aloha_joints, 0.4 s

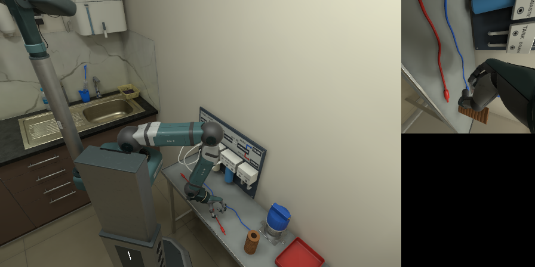R joints 82 74 125 -69 -58, 96 -413 876, -45 -47 -76, 77 -63 -7, 11, tips 17 28 106, 17 66 108, 7 43 75. Torso joints 859. Base. Camera -619 -429 1933, 79 15 -59, 21 -98 3
[1.435, 1.294, 2.180, -1.196, -1.012, 0.12, 0.017, 0.028, 0.106, 0.017, 0.066, 0.108, 0.007, 0.043, 0.075, 0.859, 0.000, 0.000, 0.000]

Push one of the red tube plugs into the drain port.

[1.526, 1.408, 2.030, -1.186, -0.919, 0.12, 0.017, 0.027, 0.106, 0.017, 0.066, 0.108, 0.007, 0.043, 0.075, 0.859, 0.000, 0.000, 0.000]
